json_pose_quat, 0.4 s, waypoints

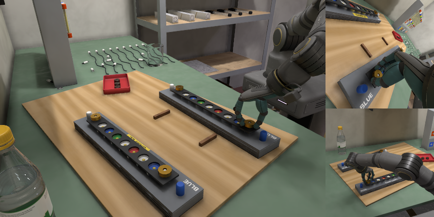R 479 253 70, 0 0 -100, 43 -90 0, 23, tips 11 20 104, 19 53 105, 3 58 106. Base. Camera 911 654 411, -38 -80 -47, -90 44 -3
{"arm": {"position": [0.479, 0.253, 0.070], "rotation": [0.001, -0.976, -0.219, 0.000], "gripper": 0.023, "thumb": [0.011, 0.020, 0.104], "index": [0.019, 0.053, 0.105], "middle": [0.003, 0.058, 0.106]}, "base": [0.000, 0.000, 0.000]}

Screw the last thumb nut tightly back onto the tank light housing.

{"arm": {"position": [0.478, 0.253, 0.100], "gripper": 0.042, "thumb": [0.012, 0.012, 0.104], "index": [0.018, 0.066, 0.105], "middle": [0.003, 0.067, 0.105]}}
